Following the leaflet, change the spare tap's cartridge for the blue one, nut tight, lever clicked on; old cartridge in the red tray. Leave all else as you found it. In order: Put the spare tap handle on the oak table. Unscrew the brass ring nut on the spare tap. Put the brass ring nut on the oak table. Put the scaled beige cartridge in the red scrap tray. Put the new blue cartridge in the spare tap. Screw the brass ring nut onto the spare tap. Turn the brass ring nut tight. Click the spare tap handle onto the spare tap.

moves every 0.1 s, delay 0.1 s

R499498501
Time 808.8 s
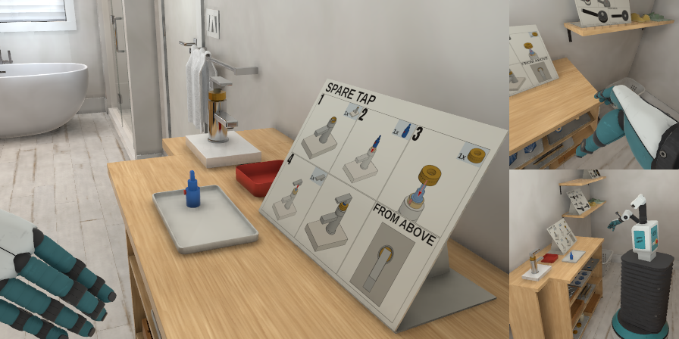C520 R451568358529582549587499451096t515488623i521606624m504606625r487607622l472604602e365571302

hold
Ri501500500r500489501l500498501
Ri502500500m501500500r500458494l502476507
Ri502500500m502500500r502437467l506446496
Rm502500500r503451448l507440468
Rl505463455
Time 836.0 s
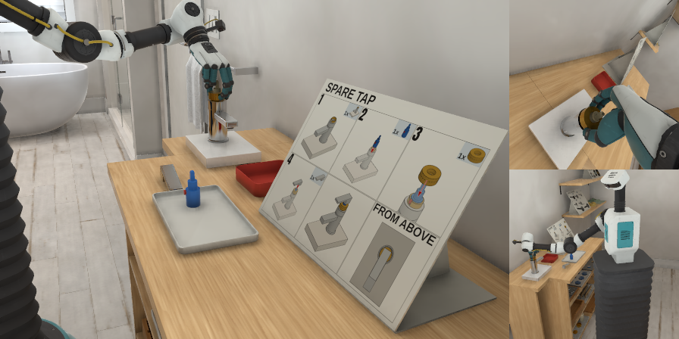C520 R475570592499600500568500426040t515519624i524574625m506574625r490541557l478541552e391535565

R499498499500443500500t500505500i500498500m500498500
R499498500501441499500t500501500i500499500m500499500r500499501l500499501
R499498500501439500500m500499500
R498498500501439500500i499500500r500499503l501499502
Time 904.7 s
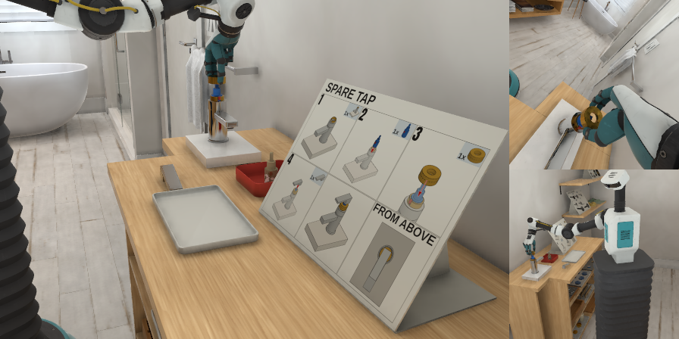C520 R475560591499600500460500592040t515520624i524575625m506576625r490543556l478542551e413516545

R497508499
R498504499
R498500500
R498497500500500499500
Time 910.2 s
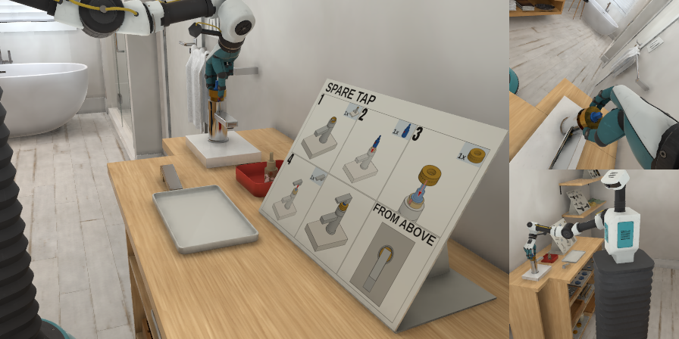C520 R475568592499600501459499591040t516520624i523575625m506575625r490543556l478542551e413515547

R497498500
hold
hold
R498500499499509499500
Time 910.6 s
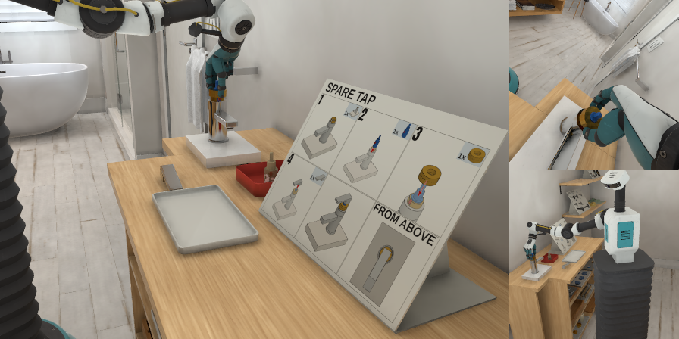C520 R475568592499600501459499591040t516519624i523575625m506575625r490543556l478542551e413516547

R498501500499519499500
R497502499499528500500
R497501499500534500500
R498499500500539500500
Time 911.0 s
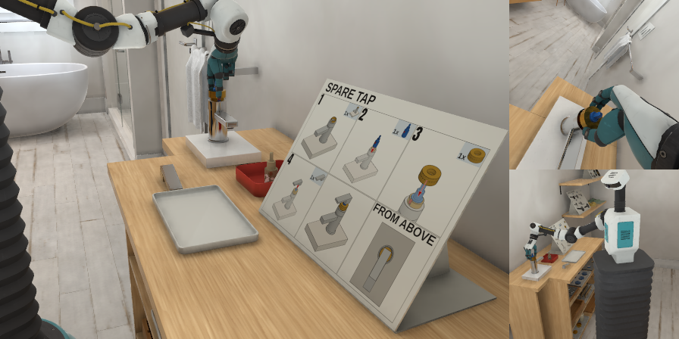C520 R475569592500600500480500598040t516520624i523575625m506575625r490543556l478542551e410527540

R499499500500544500500
R499499500500549500500
R499499500500552499500
R499499500500554499500
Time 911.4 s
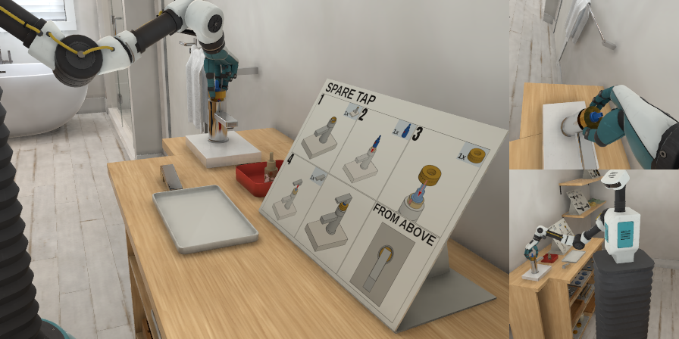C520 R475569592499600500539501592040t516520624i523575625m506575625r490543556l478542551e401541531

R499499499500555499500t500524494i499488498
R499499499500556500500
R499499499499556500500
R499499499499555500500
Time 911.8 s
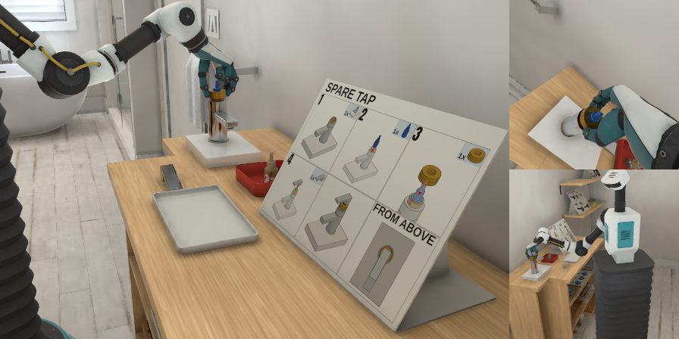C520 R475569592500600501592500540040t516520624i524575625m506575625r490543556l478542551e391549539

R499499499499555500500
R499499499499554500500t501520495i499491498m500491497
R498499499498546500500t500508499i499496500m500496499
R498499499499534500500t500499500i500501500m500501500
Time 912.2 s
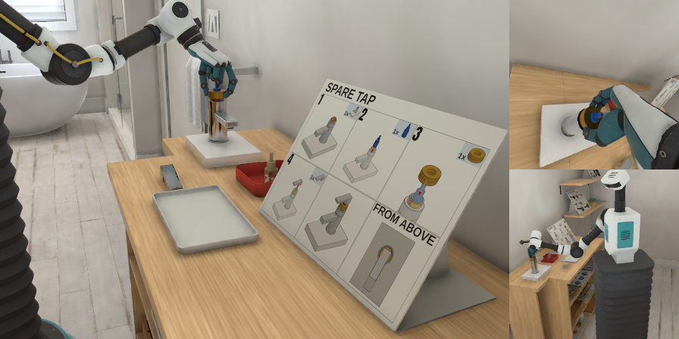C520 R475569592500600501594501465041t515519624i524574625m507575625r490543556l478542551e388544556

R498499498500511500500t500498500i500503500m500503500
R498499499500486500500t500496500i500505500m500505500
R498498499500462500500t500494500i500506500m500506500r500500503l500499503
R499497500500446500500t499495500i500503500m500502500r500499504
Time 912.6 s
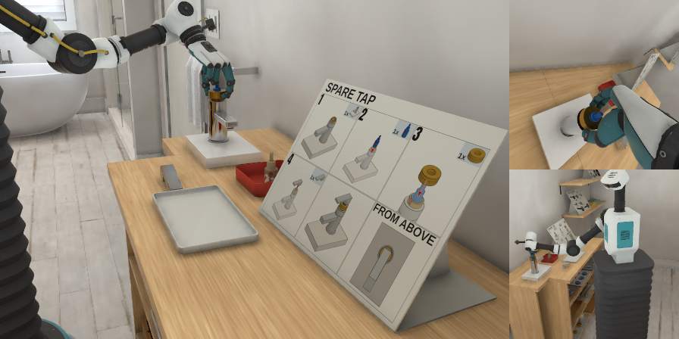C520 R475569592500600500585500447047t516516624i524578625m507579625r490543556l478542551e389540560

R499497500500438499500t499498500r500498507l501498506
R499497501501435499500l501499503
R499497501501435500500t500501500r500501503l500500503
R499497501501437500500r500500502l500500502
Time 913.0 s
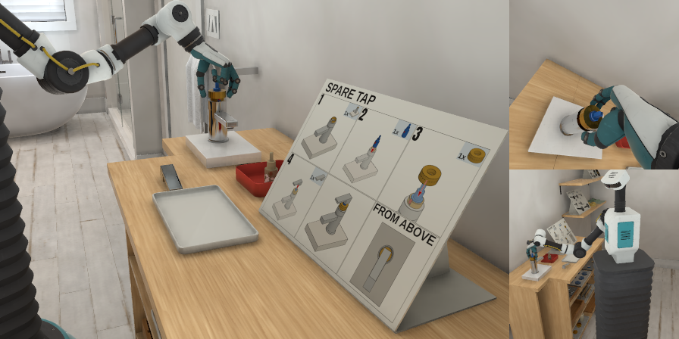C520 R475569592500600499599501513054t515512624i524581626m507581625r490541562l478540556e390549544

R498497501501440500500r500500502
R498496501502443500500
R499495501502447500500r500499501l501500501
R499495501502451500500r500499501
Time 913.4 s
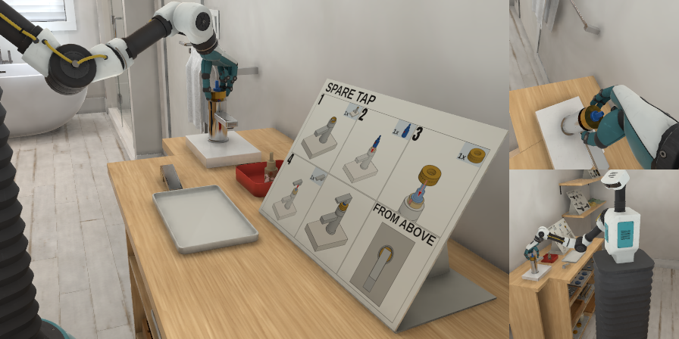C520 R475569592500600498548502588054t515512624i524581626m507581625r490541565l478540558e400543531

R499496501501456500500
R499497500501460500500t500505500i500495500m500495501
R498497501501468500500
R498497501501476500500t500505500i500495500m500495500
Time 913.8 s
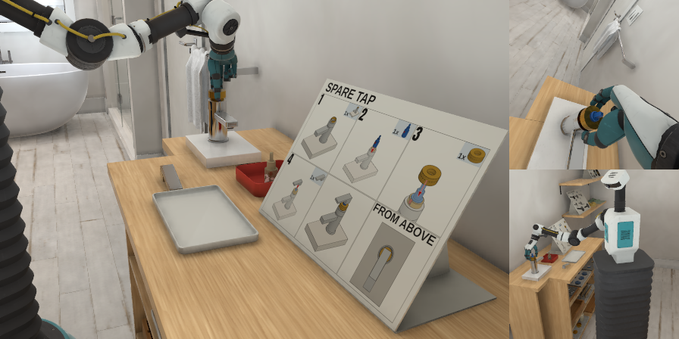C520 R475569592500600499486501599051t515513624i524580626m507580625r490540566l479540559e409529538

R497497500500483500500t500504500i500496500m500496500
R497497499500497500500t500507499m499496499
R497497499499511500500t501519496i499491498m499491497r500501498l500500498
R498498498500520500500t502529493i498487497m499487496r500500497
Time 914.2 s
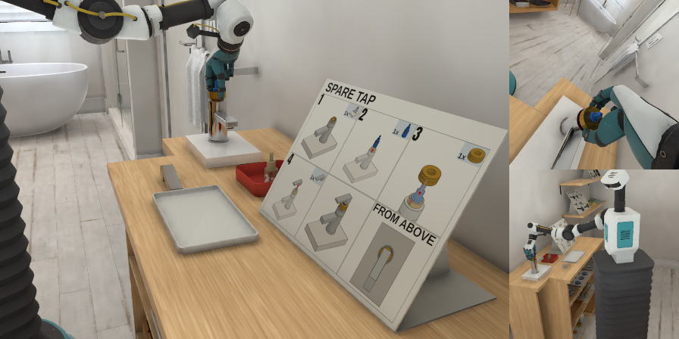C520 R475569593500600500464500593043t515517625i524575626m506575626r490540566l479540559e412520545

R498497499500529500500t503524494i499488497m500489496r500500497l501500497
R498497500500537499500t503522495i499488498m500488497r500500497
R497497500500541499500t502518496i499489498m500489497r500500497l501501498
R498497500500546500500t502516497i498491499m500491498r500500497l500500498
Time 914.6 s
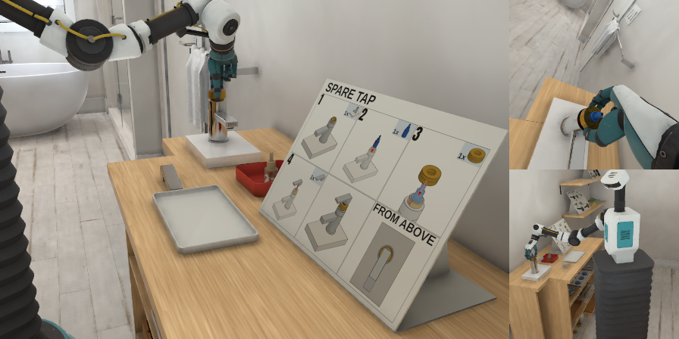C520 R475569592500600500494500600040t514519624i524575625m506574625r490540563l479540556e407534535

R498498500500550500500t502514498i498492499m500492498r500500497l500500498
R498498500500554500500t503512498l500500498
R498498500500558500500t502511498i499492499m500493498r500501497l500501498
R498498500499561500500t502510498l500501498
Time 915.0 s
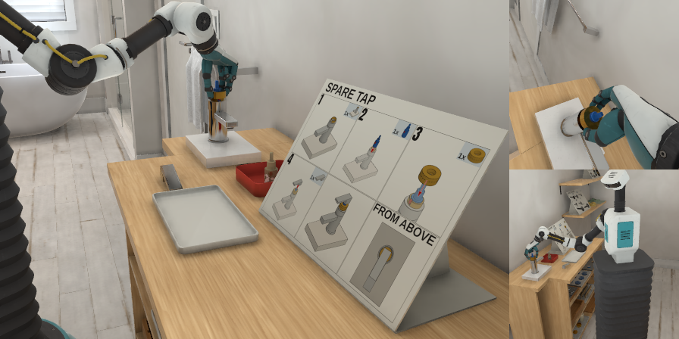C520 R475569592499600500564500577041t514519624i524575626m506575625r490540559l479540553e397545532

R498498500499564500500i499493499
R498498500499564500500r500501499l500501499
R498498500498565500500
R498497501498558500500t500506499i500496499m500497499
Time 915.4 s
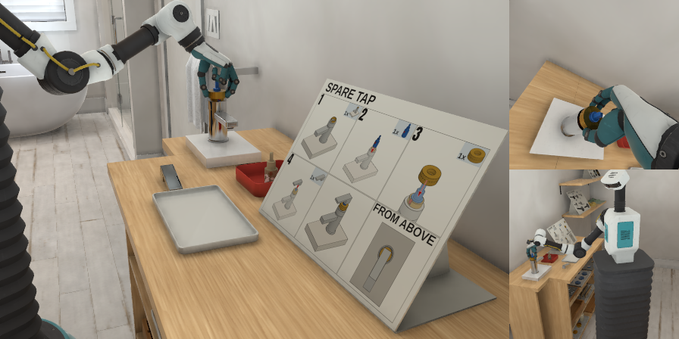C520 R475569592499600502600501501041t515518624i524575626m506574625r490541557l478541551e388548548

R497497501498547500500t500501500i500499500m500500501r500499500l500499500
R497497500499527500500t500498500i500502500m500502500
R498497500499498500500t501496500i500504500m500504500
R498498500499472500500t501495500i500506500m500506499r500500502l500500501
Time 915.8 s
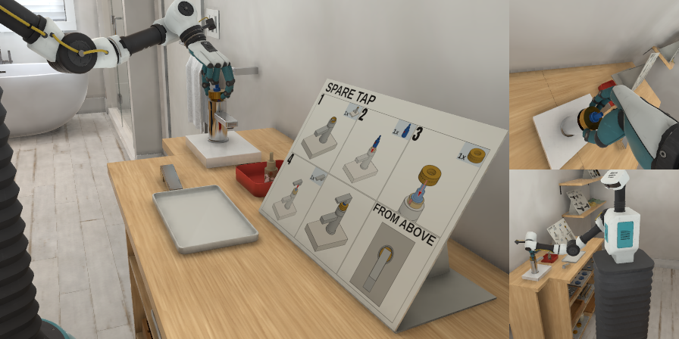C520 R475569592500600501580500441044t515516624i524576626m506576626r490541557l478541551e390539562

R498499499499451500500t500497500r500501504l501499504
R498499499500440500500i500502500r500500505l501499503
R499498499500435500500l501499505
R499497500500436500500
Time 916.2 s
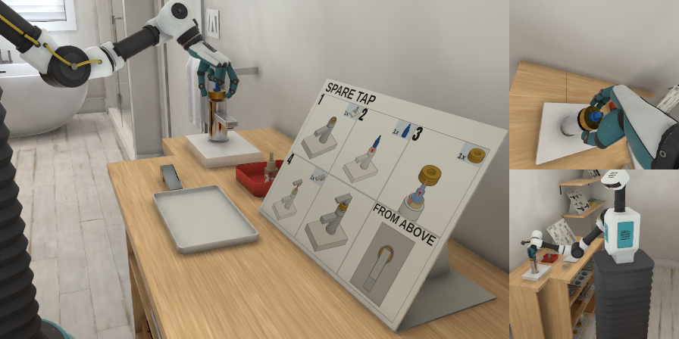C520 R475569592500600500598500482054t515513624i524581626m506581625r490541560l478540554e388547550

R499498500501437500500m500499500r500500502l500499504
R498498501501439500500r500500502l500500502
R498497501501443500500r500500502l500500502
R499497501501445500500r500500502
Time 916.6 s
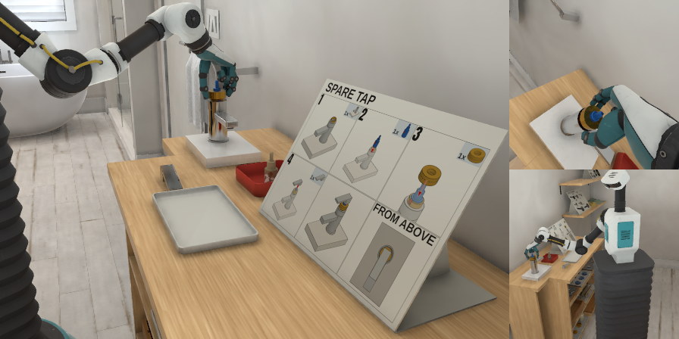C520 R475569592500600499576501565054t515512624i524581626m506581625r490540563l479539558e396546533

R499497500501450501500r500500502
R499497500501454501500
R499497500501458501500t500504500i500496500m500497500
R498497499501465501500t500505500i500495500m500495500
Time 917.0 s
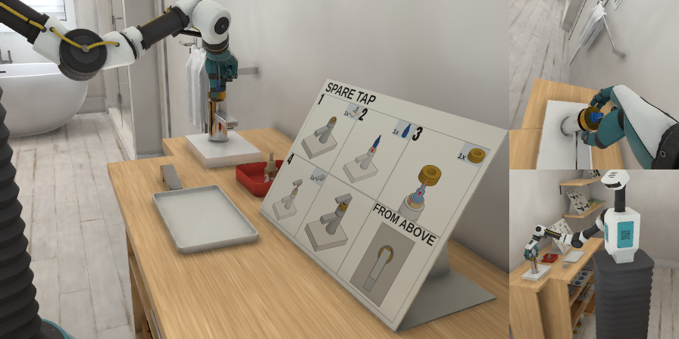C520 R475569592500600499514501599054t515512624i524581626m506581625r490540566l479539560e406535534

R497497500500473500500t500505500i500495500
R498498500500479500500t500504500i500495500m500496500
R498497500500491500500t500504500m500496500
R497497499500506500500t500508499i499496499r500500499l500500499
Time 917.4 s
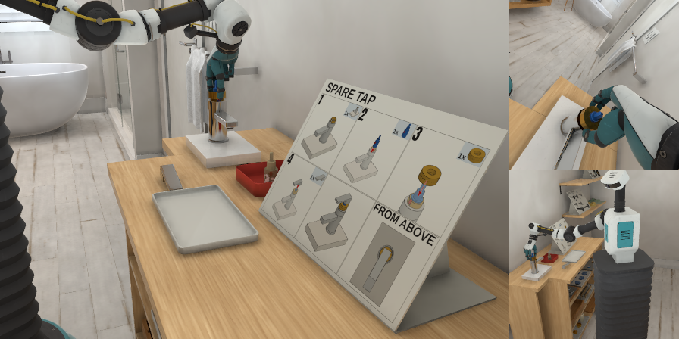C520 R475569592500600500465500594044t515517624i524576626m506576625r490540566l479539560e412520545

R497498498500517499500t501521496i499491498m500492498r500500497l500500497
R498498498500526499500t502528493i498487497m500489496l501500497
R498498499500534500500t503524495i499488498m500490497r500500497
R497497500500539500500t503522495i498487498m500488497r500500497l501501498
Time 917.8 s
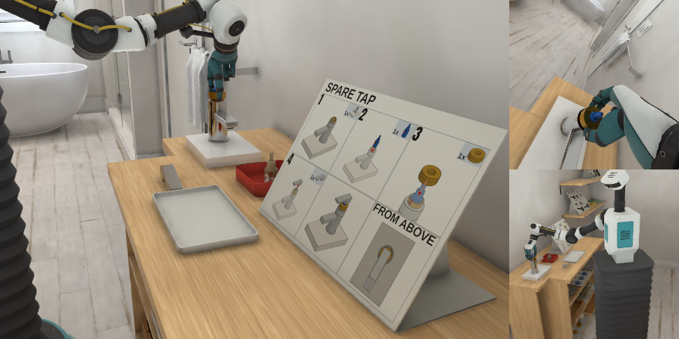C520 R475569592500600500478500597041t514519624i524575625m506575625r490540564l478539558e409529539

R497498500500543500500t503518496i499489498m500490497l501500498
R498498500500549500500t504515497i498490498m500492498r500500497l500500498
R498498500500554500500t504513498i499492499l500500498
R498498501500557500500t503512498m500494499r499500497l500500498
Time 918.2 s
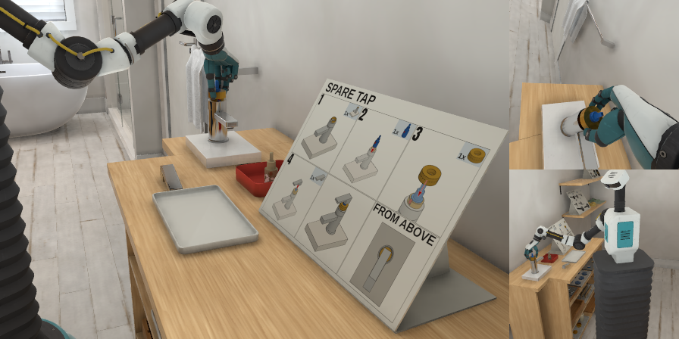C520 R475569592500600500533500594040t514519624i524574626m506575625r491540561l479540555e401542531

R498498501500559500500t502510499i499493499l500501498
R498498501499562500500r500501498l500501498
R498498501499565500500t502510499
R498498501498564500500t502509499i499494499m500495499l500501499
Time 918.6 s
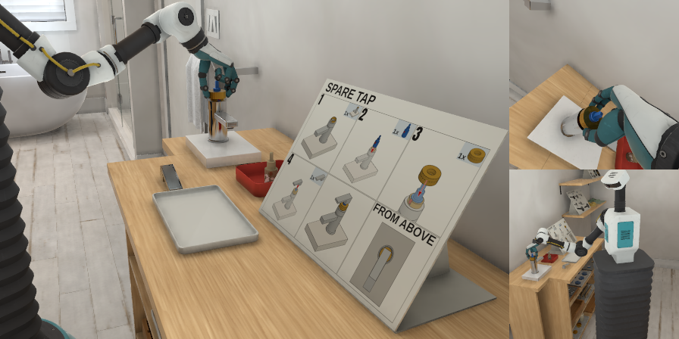C520 R475569592499600501595501532041t515518625i524575626m506575625r490540557l479540552e390549541

R498498501498563500500t502507499i499495499m500496499r500501499
R498498500498552500500t501503500i500499500m500499500r499500500
R498498500499538499500t500499500i500501500m500501500r500499500l500499501
R498498500499522500500t500497500i500504500m500503500
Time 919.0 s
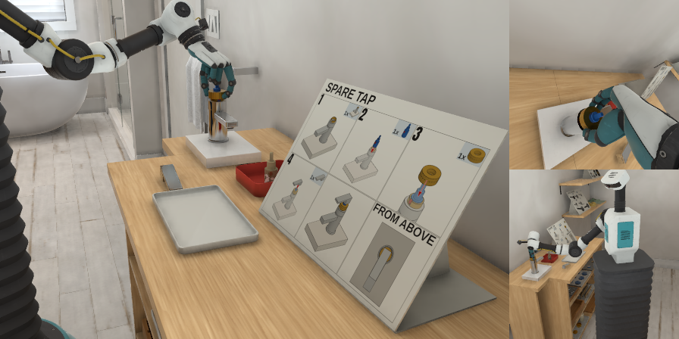C520 R475569592500600501591501458042t515518625i524574626m506575625r490541556l478541551e389541559

Rt500496500i500506500m500505500
Rt500495500i500506500m500506500r500500502l500500502
Rt500497500i500503500m500503500r500501505l500500503
Rt500499500r500500505l501499503
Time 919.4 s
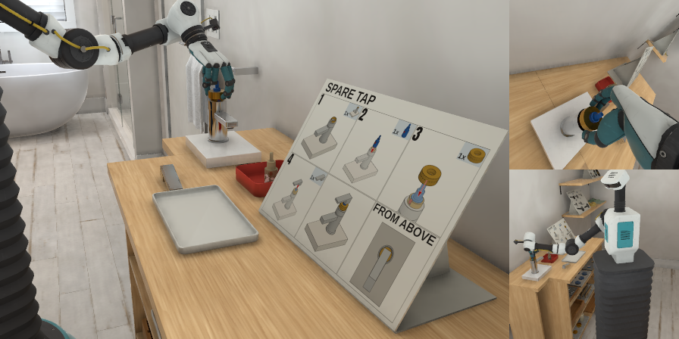C520 R475569592500600500576500435052t515513625i524580626m506580626r490540557l478540553e390537563

Rl501498503
Rr500500502l501499503
R499498501r500500502l501499502
Rl500500502
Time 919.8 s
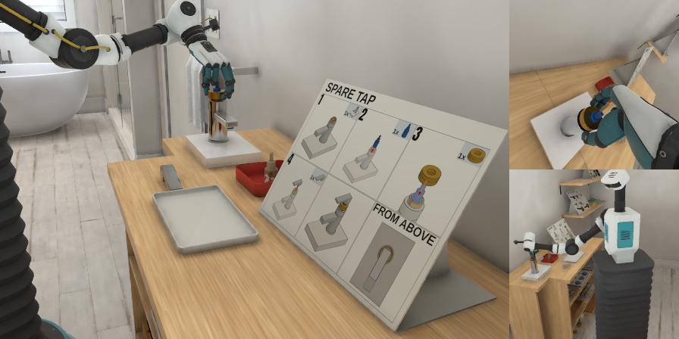C520 R475569592500600500576500435054t514512625i524581626m506581626r491540562l479539557e390537563

Rr500500502
Rr499500502
Rl500500501
Rt501501500r500500501
R498498500500493500500
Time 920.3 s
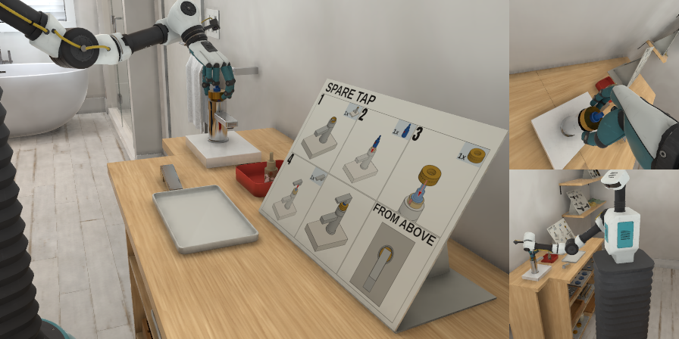C520 R475569592500600500576500435054t514512625i524581626m506581626r490540565l479539559e390536564

R499498500500481500500
R499499499500466500500
R499498499500450500500
R498498499500439500500
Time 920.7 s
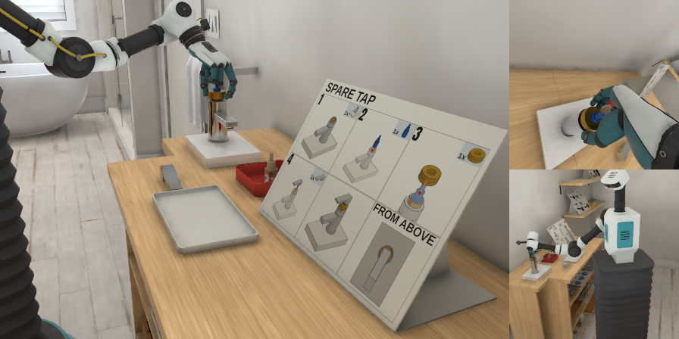C520 R475569593499600500593501464053t515513625i524581626m506581626r490540566l479539559e389541559

R498497499501436499500
R499498500501436499500
R499498500501437500500
R499497501501439500500
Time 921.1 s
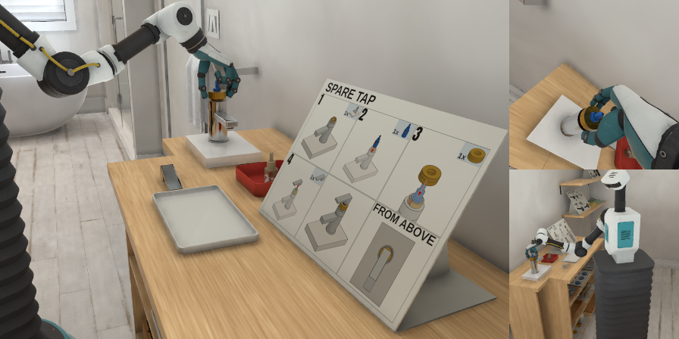C520 R475569592500600499592500539053t515513625i524581626m506581626r490540566l479539559e391549541

R499497500501442501500
R499497500501446501500
R498497500501452501500
R498496500502457500500
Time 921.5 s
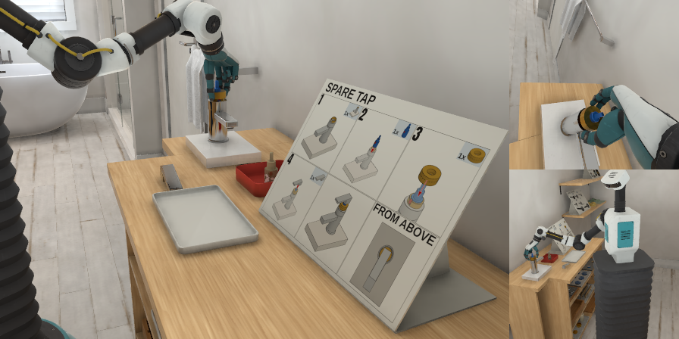C520 R475570592500600499527501596053t515513625i524581626m506581626r490540566l479539559e402541532

R499497500501460500500t500503500i499496500m500496500
R499497499500466500500t500505500i499495500m500495500
R498497501500474501500i500495500m500495500
R498498500500480500500t500504500i500495500m500495500
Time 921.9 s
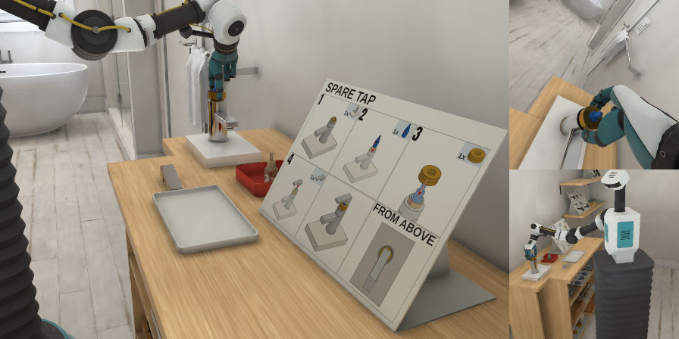C520 R476569592500600500476500597046t515516625i523577626m506577626r490540566l479539559e410527540

R497497500500488500500t500504499i500498499m500498499
R497497499500502500500t501516497i499493499m500494498r500500498l500501498
R497498499500513500500t501526494i499488498m500490497r500500497l501500497
R497498499500519499500t502526494i499488498m500490497l501501497
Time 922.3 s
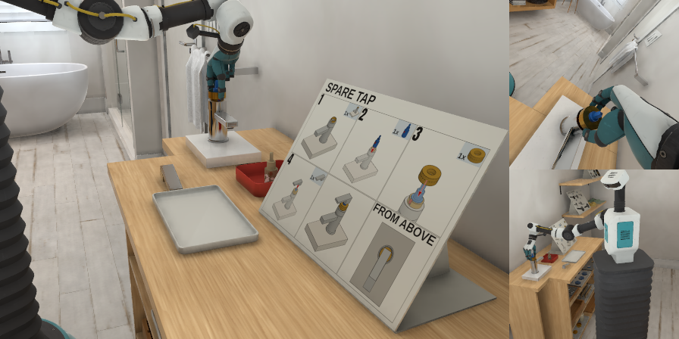C520 R476569593500600500465500594042t515517624i524575625m506574625r490540565l478539559e412519546

R497497499500527500500t503524494i499487497m500488497r500500497l501501497
R497497500500535500500t504521496i499489498m500489498r500500497
R497498500500540500500t504517497i499491499m500492498r500500497l500500498
R497498500500545500500t504515497i499492499m500493498r500500497l500500498
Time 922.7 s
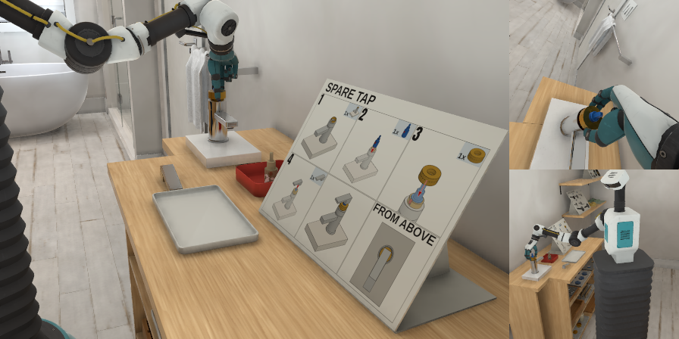C520 R476569592500600500507500600040t513518624i524574625m506574625r490540561l479540555e407533535

R497498500500550500500t504513498i499494499m500494498l500500498
R497498501500555500500t504510499i499495499m500495499r500501497l500501498
R497498501500558500500t504509499m500495499
R498498501499561500500l500501499
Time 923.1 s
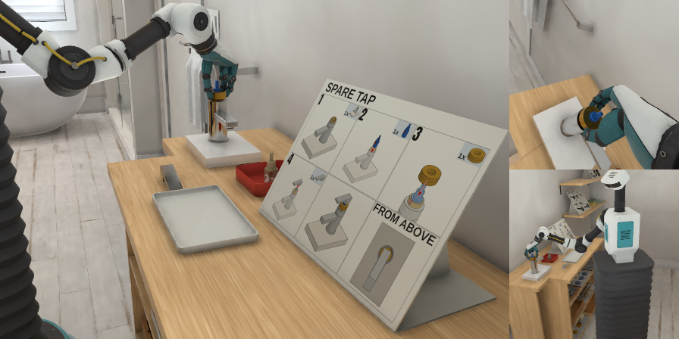C520 R475569592499600500563500578041t514518624i524575626m506574625r490541558l479540553e397545532

R498498502499563500500r499501499l500501499
R498498502499564499500t504510498i499494499
R498498502499564499500t504511498r499501499
R498498502499560500500t502507499i500497499m500497499r500501500
